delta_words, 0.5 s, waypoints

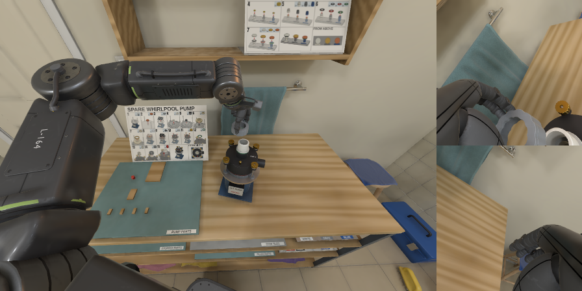R 477 233 146, 0 100 0, 31 0 95, 81, tips 13 -10 103, 18 89 104, 3 90 105, -11 90 102, -24 88 86. L 77 284 418, 0 100 1, -48 1 -88, 52, tips 13 -7 105, 20 -71 105, 5 -72 105, -9 -36 47, -18 -35 43. Base. Head 18 42. Camera 615, 0 67 74, 100 0 0

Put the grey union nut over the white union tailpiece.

R right 0 tipaway 0 L right 18 down 13 near 21 tipaway 0 close 15t500485499i499507499m500508499r500500500l500500500 B500500500
